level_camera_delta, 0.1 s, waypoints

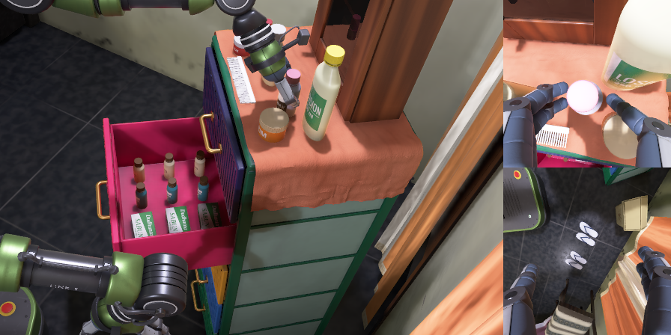R -121 967 366, 0 100 0, 100 0 2, 126, tips 0 -75 146, 12 74 147, -12 74 147. L 158 736 811, 48 84 24, 26 12 -96, 49, tips 0 34 146, 12 -32 146, -12 -32 146. Camera 1912, 9 77 63, 99 -11 0

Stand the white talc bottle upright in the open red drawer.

R500500500500500500500 L499500501499500499499t500497500i500502500m500502500
